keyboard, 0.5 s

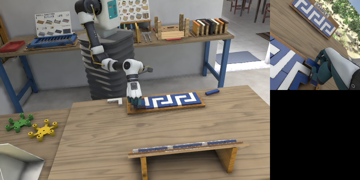R -34 677 940, 0 100 0, 9 0 -100, 8, tips 18 30 107, 18 62 108, 7 45 63, -10 43 56, -22 41 51. Base. Camera 1536, -4 52 85, 100 8 0

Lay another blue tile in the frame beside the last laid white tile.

> f9 i1 e1 l1 x8
